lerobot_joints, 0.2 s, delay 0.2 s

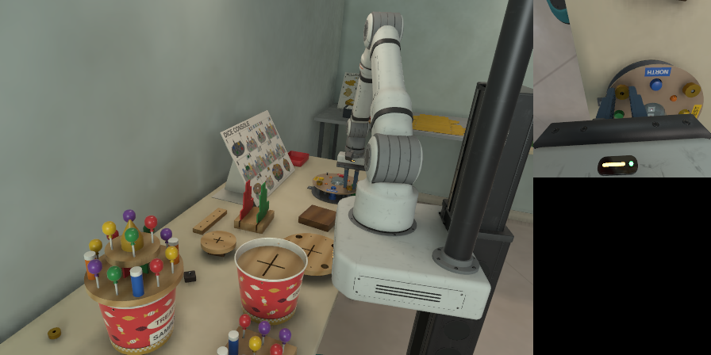R joints 82 42 115 0 23 -164, 123 -473 73, 0 -1 -100, 99 -14 0, 22. Torso joints 541. Base. Camera 196 877 642, 17 -91 -39, -98 -20 4
{"j1.pos": 82.3, "j2.pos": 42.2, "j3.pos": 114.8, "j4.pos": -0.4, "j5.pos": 22.7, "j6.pos": -164.0, "grip.pos": 20, "t1.pos": 540.8, "forward.pos": 0.0, "left.pos": 0.0, "turn_left.pos": 0.0}

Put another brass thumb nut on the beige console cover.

{"j1.pos": 82.2, "j2.pos": 42.4, "j3.pos": 114.6, "j4.pos": -0.8, "j5.pos": 22.9, "j6.pos": -120.2, "grip.pos": 0, "t1.pos": 540.7, "forward.pos": 0.0, "left.pos": 0.0, "turn_left.pos": 0.0}
